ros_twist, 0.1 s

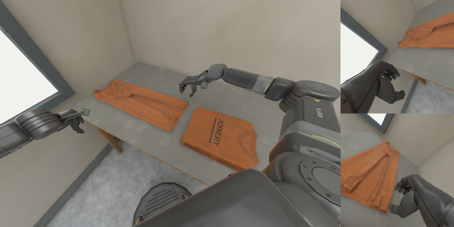R 547 -329 116, 11 9 -99, 80 58 14, 42, tips 15 18 124, 21 76 125, 4 76 125, -13 76 122, -27 78 109. L 513 243 115, 8 4 -100, -99 -12 -9, 42, tips 15 -19 125, 21 -75 126, 4 -75 125, -12 -76 122, -28 -77 109. Base. Head -22 48. Camera 87 -30 572, 59 -25 -77, -37 -93 2

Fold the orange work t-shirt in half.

right_twist: {linear: {x: 0.001, y: -0.001, z: -0.017}, angular: {x: 0.00, y: 0.00, z: 0.00}}
right_gripper: {position: 0.042}
right_thumb: {thumb_x: 0.000, thumb_y: 0.000, thumb_z: 0.000}
right_index: {index_x: 0.000, index_y: 0.000, index_z: 0.000}
right_middle: {middle_x: 0.000, middle_y: 0.000, middle_z: 0.000}
right_ring: {ring_x: 0.000, ring_y: 0.000, ring_z: 0.000}
right_little: {little_x: 0.000, little_y: 0.000, little_z: 0.000}
left_twist: {linear: {x: -0.001, y: -0.198, z: 0.007}, angular: {x: -0.05, y: -0.04, z: 0.15}}
left_gripper: {position: 0.042}
left_thumb: {thumb_x: 0.000, thumb_y: 0.000, thumb_z: 0.000}
left_index: {index_x: 0.000, index_y: 0.000, index_z: 0.000}
left_middle: {middle_x: 0.000, middle_y: 0.000, middle_z: 0.000}
left_ring: {ring_x: 0.000, ring_y: 0.000, ring_z: 0.000}
left_little: {little_x: 0.000, little_y: 0.000, little_z: 0.000}
cmd_vel: {linear: {x: 0.000, y: 0.000}, angular: {z: 0.00}}
head: {pan: 0.00, tilt: 0.00}
